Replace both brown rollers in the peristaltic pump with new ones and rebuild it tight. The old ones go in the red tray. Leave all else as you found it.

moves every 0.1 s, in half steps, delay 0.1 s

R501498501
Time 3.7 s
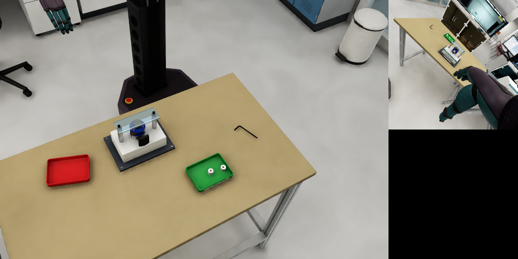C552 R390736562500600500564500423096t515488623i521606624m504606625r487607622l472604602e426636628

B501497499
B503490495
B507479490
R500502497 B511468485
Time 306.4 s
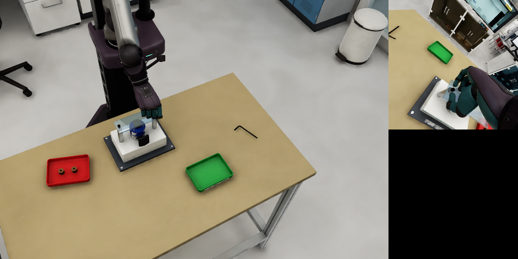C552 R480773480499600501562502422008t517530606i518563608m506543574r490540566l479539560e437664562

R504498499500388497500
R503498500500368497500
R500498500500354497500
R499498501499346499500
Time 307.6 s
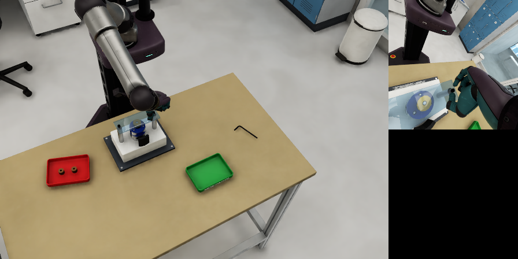C552 R482772481501600500508500600009t517530606i518564608m506543574r490540566l479539560e434690520

hold
R497500503500492503500
hold
R499500501
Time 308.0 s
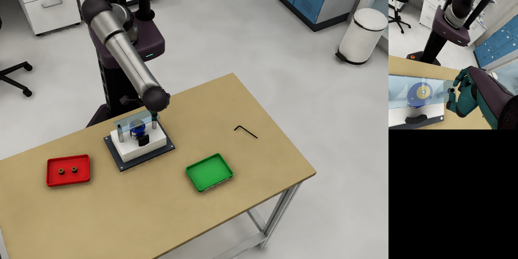C552 R481772481500600500499500600009t517530606i518564608m506543574r490540566l479539560e436691519

Rt501501500i500499500
Rt500505500i500495500
hold
Ri501495500
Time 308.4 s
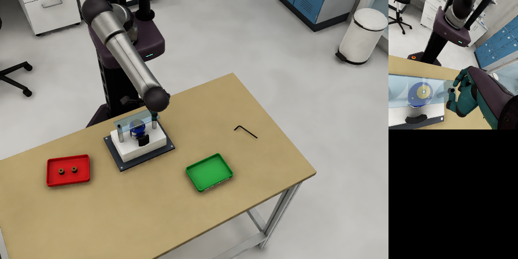C552 R481773481499600500498500600004t517533606i518561608m506543574r490540566l479539560e436691519

Ri500495500
Rt501496500i501495500
Ri501495500
Rt500501499i500498498
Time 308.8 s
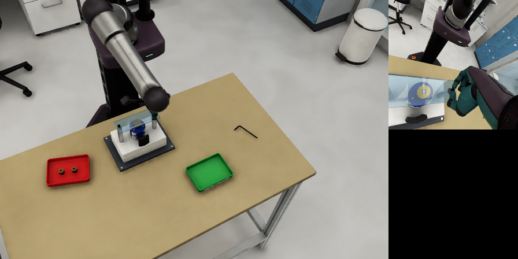C552 R481773481499600500498500600002t518533606i519556609m506543574r490540566l479539560e436691519

Rt500507497i501495496m500500497r500501498l500501498
Rt501510496i502493495r500500497l501500497
Rm500500497r500500497l501500497
R497500500500530500500t501508497i501491495m500500497r500500497l501501497
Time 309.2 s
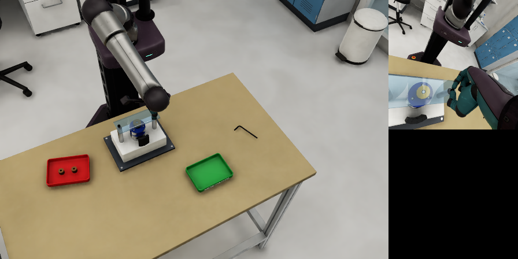C552 R482772481499600500498500600000t518535605i520555608m506544572r490540563l479539557e436691519

R497500500500576500500m500500497r500500497l501500498
R499500499500618500500m500500497r500500497l500500498
R497500497500644500500m500500497r500500497l500500498
R497500497500654500500
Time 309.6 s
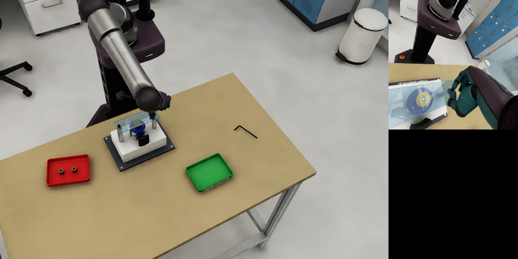C552 R482772481499600500538501592000t517536605i519555608m507544568r490540560l479540554e430687524

R494500497500658500500i502491495m500500497r500501498l500501498
R494500497500658497500
R493500499500658497500
R492500500499658499500m500501498r499501499l500501499
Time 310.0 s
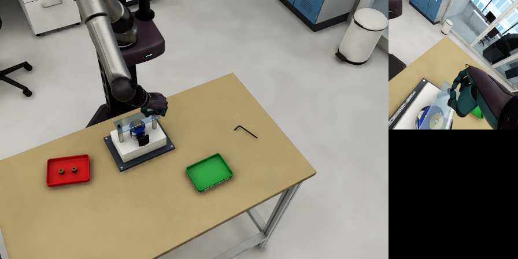C552 R481772480499600501598501521000t517536605i520555608m507544564r490541557l479541552e426675540

R492500503500658500500
R492500503500646500500
R493500504499626499500r500501499
R494500506499608499500
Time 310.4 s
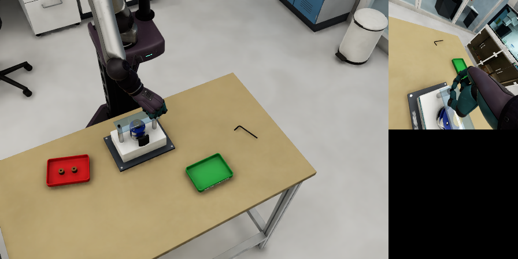C552 R481772480499600502587501450000t517536605i520555608m507545563r490542557l478542551e433666557

R494500506499594499500
R496500507499580499500
R497500506499568499500
R497500506499560499500
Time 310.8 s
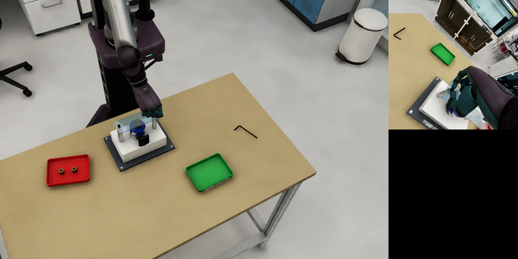C552 R480772480500600501551501414000t517536605i520555608m507545563r490542556l478542551e442663566

R497500506500556500500e557498531
R499500507500556500500
R499500507500558500500e554502525
R499500507499562501500
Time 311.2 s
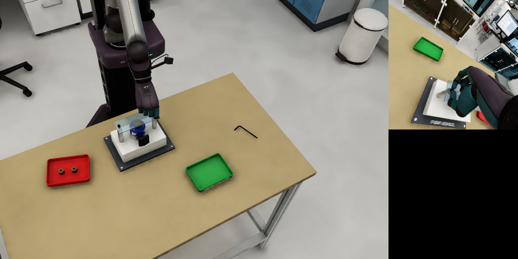C552 R480772480501600501521501402000t517536605i520555608m507545563r490542556l478542551e451663570

R500500506499564501500
R499500504499566501500
R499500504499570501500
R500500506499594501500e578520501
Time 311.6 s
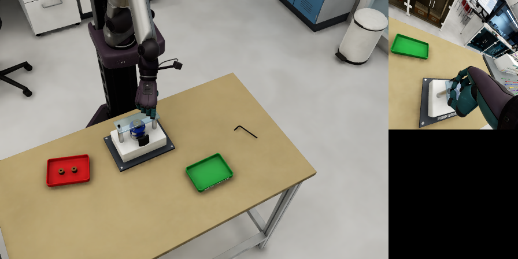C552 R480772480501600501486501401000t517536605i520555608m507545563r490542556l478542551e461664573

R500500506499620501500
R500500506499642501500t503507497i501490493
R503500506499652501500
R503500506499656501500
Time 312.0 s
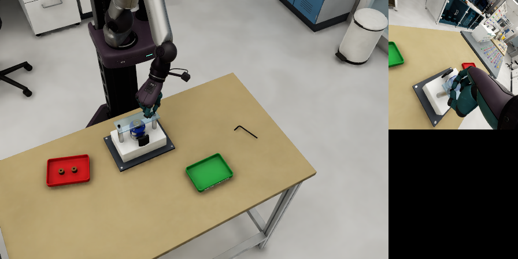C552 R480772481501600500422501437000t518536606i519555608m507545563r490542556l478542551e477670570

R504502504500656500500
R506502503503656500500
R506502503503656500500
R506502500503656500500
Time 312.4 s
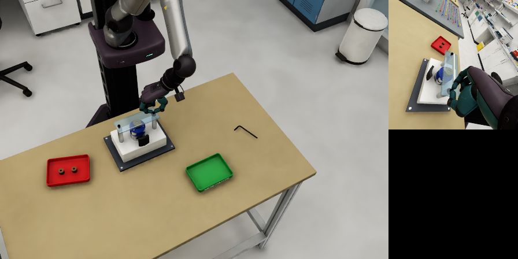C552 R480772482500600498402501519000t518536606i519555608m507545563r490542556l478542551e492683558

R504502499501650499500
R504502499501612499500
R501502499501566499500
hold
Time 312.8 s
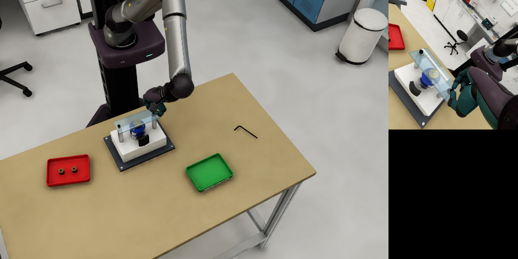C552 R481772482499600499435501576000t517536606i519555608m507545563r490542556l478542551e494691546

Ri502491495
hold
hold
R497500500
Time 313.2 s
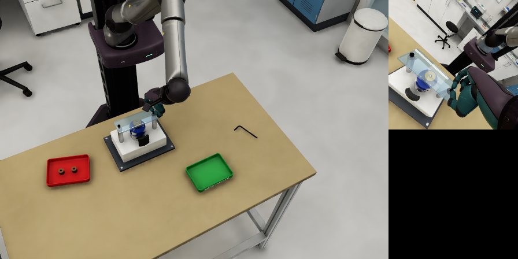C552 R481772482500600499438501579000t518536606i521555608m507545563r490542556l478542551e494692545

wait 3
Rt502505498i500493496
Rt501501499i500498499
Rt500498500i500502500
Rt500496501i500504500
Rt500493500i500509500m500500501r500500501l500500501
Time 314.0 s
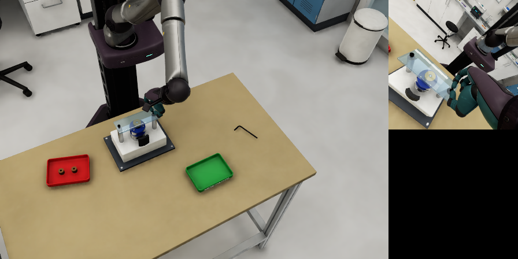C552 R481772481500600499438501579002t518534606i521557608m507545563r490542556l478542551e494692545

Rt500496500i499507500m500499505r500500503
R497498503i498504500m500498507r500499503l501498505
Ri498501500m500499507r500498507l500499503
R496498501500488500500m500500506l501498504
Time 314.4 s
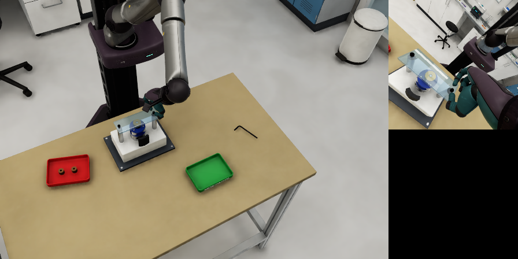C552 R481772481500600499438501579009t518530606i519564608m507543570r490541561l478540555e494692545

R496500501500456500500i499500500r500500503l501498503
R496500501500420500500r500500502l501499503
R496498501500396500500m500500501r500500502
R496490501500390500500
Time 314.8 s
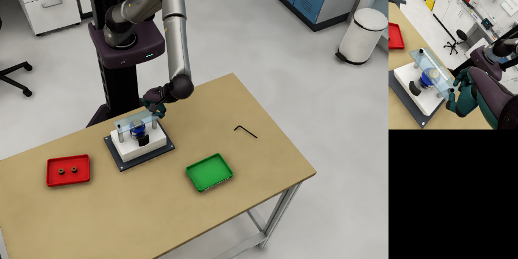C552 R481772482500600499416501554009t518530606i518564608m507543574r490540565l479539558e494688551

R494478500500400500500l500500501
R492466497499410501500
R480468489499400501500
R469474483499384501500
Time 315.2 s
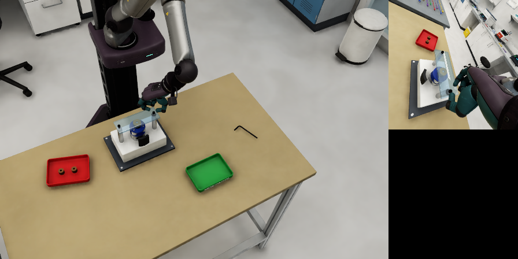C552 R480768481501600499400501502009t518530606i518564608m507543574r490540566l479539559e489679562

R462486479499370501500
R460492480499362501500
R463498480500358500500
R466498483500362500500
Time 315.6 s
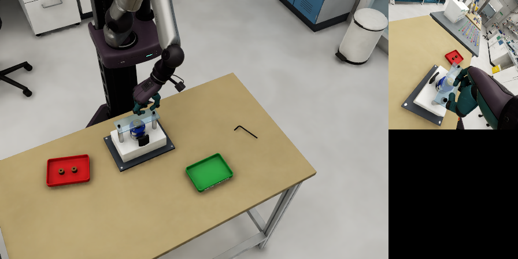C552 R474767477501600501425501434009t518530606i518564608m507543574r490540566l479539559e473668571

R469498486497380500500
R475498489497398500500
R479498490496412499500
R480498492499422499500
